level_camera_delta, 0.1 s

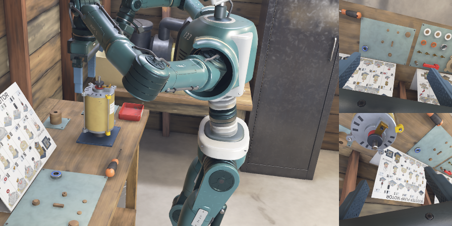R -195 541 1630, -36 86 -36, 68 -2 -73, 91. L -200 464 1136, -1 100 0, -13 0 -99, 110. Base. Camera 921, 3 43 90, 100 -7 0

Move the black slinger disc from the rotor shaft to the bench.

R493512503504520487479 L500500500
